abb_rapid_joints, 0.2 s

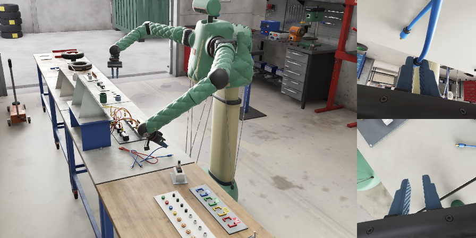R joints 99 77 -112 117 96 -61 -32, 656 -412 1096, 12 31 -94, 93 -36 0, 21. L joints 85 57 -124 88 120 -86 36, 612 459 891, -67 -20 -71, 29 -96 0, 12. Torso joints 847. Base. Camera 1396 2229 1866, -41 -83 -38, -90 43 2
T_ROB_R: MoveAbsJ [99.3,77.1,-111.9,117.4,95.8,-60.6,-31.9], vmax, fine, tool0;
T_ROB_R: g_MoveTo 21.0;
T_ROB_L: MoveAbsJ [85.3,56.9,-123.5,87.5,120.5,-86.0,36.4], vmax, fine, tool0;
T_ROB_L: g_MoveTo 12.0;
Set_torso [846.8];
Set_base [0.0,0.0,0.0];

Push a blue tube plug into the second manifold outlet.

T_ROB_R: MoveAbsJ [99.1,77.0,-112.0,117.3,95.6,-60.3,-32.0], vmax, fine, tool0;
T_ROB_L: MoveAbsJ [90.6,59.5,-122.3,92.0,116.0,-85.5,38.8], vmax, fine, tool0;
T_ROB_L: g_MoveTo 0.0;
Set_torso [849.5];
